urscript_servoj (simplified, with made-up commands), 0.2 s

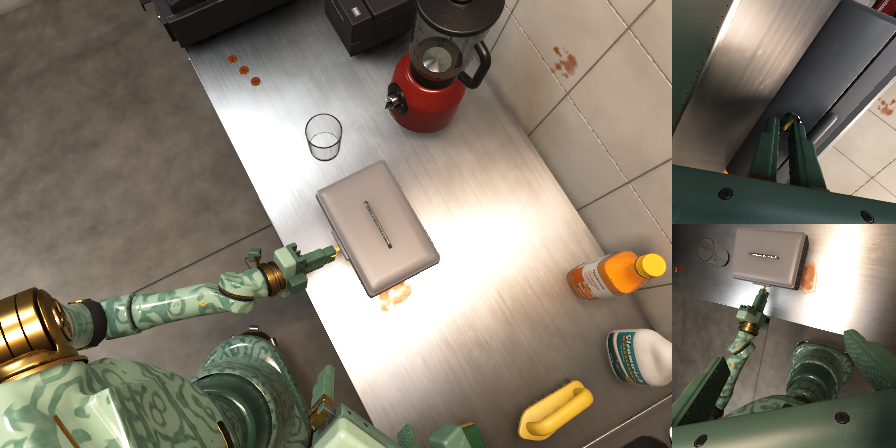R joints 103 26 -60 109 -121 118 25, 385 -27 448, 21 38 -90, 43 -86 -26, 110. L joints -13 12 -13 112 -14 -33 -27, 455 220 36, 94 -2 -35, 34 36 87, 11. Torso joints 452. Camera 388 53 1042, 11 21 -97, 89 -46 0
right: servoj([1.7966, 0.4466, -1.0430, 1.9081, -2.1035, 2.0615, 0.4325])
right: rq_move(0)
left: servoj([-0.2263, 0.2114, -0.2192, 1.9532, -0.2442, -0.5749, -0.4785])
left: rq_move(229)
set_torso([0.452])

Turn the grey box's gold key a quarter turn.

right: servoj([1.7977, 0.4437, -1.0445, 1.9044, -2.1042, 2.0614, 0.4320])
left: servoj([-0.2287, 0.1928, -0.2053, 1.9518, -0.2185, -0.5892, -0.4542])
left: rq_move(238)
